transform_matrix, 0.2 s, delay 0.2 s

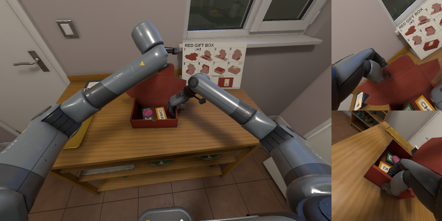R 580 -92 891, -1 0 -100, 4 100 0, 3, tips 17 36 123, 24 56 125, 6 56 124, -13 56 121. L 674 -2 1116, 22 0 -97, -97 5 -22, 0, tips 16 -40 123, 24 -53 124, 6 -53 125, -13 -54 122. Base. Head -4 47. Camera 130 -6 1404, 68 -5 -73, -7 -100 0
right matrix: -0.999 0.042 -0.007 0.580 0.042 0.999 0.001 -0.092 0.007 0.001 -1.000 0.891; gripper: 0.003; thumb: 0.017 0.036 0.123; index: 0.024 0.056 0.125; middle: 0.006 0.056 0.124; ring: -0.013 0.056 0.121
left matrix: -0.047 -0.974 0.223 0.674 -0.999 0.048 -0.004 -0.002 -0.006 -0.223 -0.975 1.116; gripper: 0.000; thumb: 0.016 -0.040 0.123; index: 0.024 -0.053 0.124; middle: 0.006 -0.053 0.125; ring: -0.013 -0.054 0.122
base: 0.000 0.000 0.000
head: -0.071 0.821

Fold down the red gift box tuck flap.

right matrix: -0.999 0.042 -0.005 0.581 0.042 0.999 0.002 -0.093 0.005 0.002 -1.000 0.889; gripper: 0.000; thumb: 0.023 0.072 0.104; index: 0.022 0.033 0.114; middle: 0.006 0.047 0.118; ring: -0.013 0.050 0.119
left matrix: -0.042 -0.896 0.442 0.671 -0.999 0.039 -0.017 -0.002 -0.002 -0.443 -0.897 1.110; thumb: 0.024 -0.077 0.102; index: 0.022 -0.032 0.114; middle: 0.006 -0.041 0.119; ring: -0.012 -0.045 0.118
